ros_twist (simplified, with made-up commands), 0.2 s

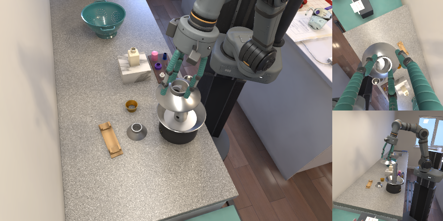R 496 -213 382, 19 -17 -97, 71 -66 25, 65. Base. Camera 978 -176 912, -60 -7 -80, -21 97 8

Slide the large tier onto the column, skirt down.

twist: {linear: {x: -0.182, y: 0.049, z: 0.061}, angular: {x: -0.01, y: 0.01, z: -0.06}}
gripper: {position: 0.062}
cmd_vel: {linear: {x: 0.000, y: 0.000}, angular: {z: 0.00}}
